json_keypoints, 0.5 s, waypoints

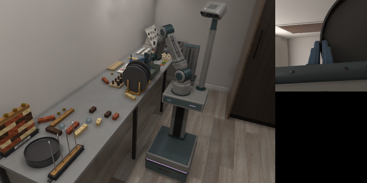R -5 -429 292, 86 -51 0, 0 -1 -100, 5. Base. Camera 1639 270 980, -80 -34 -50, -41 91 3
{"arm": {"points": [-108.9, -368.3, 291.7, -5.4, -429.0, 304.1, -5.5, -429.2, 279.5]}, "base": [0.0, 0.0, 0.000]}

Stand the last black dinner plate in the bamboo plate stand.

{"arm": {"points": [-109.4, -367.7, 260.8, -5.9, -428.4, 271.5, -5.9, -428.5, 251.1]}}
